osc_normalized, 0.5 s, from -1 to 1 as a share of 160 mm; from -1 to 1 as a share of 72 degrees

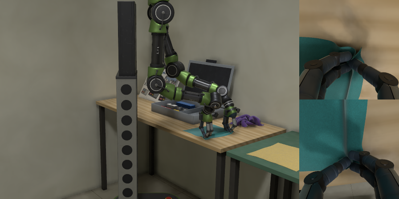R 341 -152 16, 0 1 -100, 52 -85 -1, 0, tips 0 -6 145, 12 7 146, -12 7 146. L 505 -53 15, 0 0 -100, 53 -85 0, 0, tips 0 8 143, 12 -4 144, -12 -2 145. Base. Camera -15 -2225 712, 1 97 -23, 100 -1 0

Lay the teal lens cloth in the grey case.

[-0.015, 0.033, 0.134, 0.000, 0.000, 0.000, 1.00, 0.000, -0.003, 0.007, 0.000, 0.000, 0.000, 0.000, 0.000, 0.000, -0.017, 0.032, 0.130, 0.000, 0.000, 0.000, 1.00, 0.000, -0.007, -0.004, 0.000, 0.000, 0.000, 0.000, 0.009, -0.002, 0.000, 0.000, 0.000]
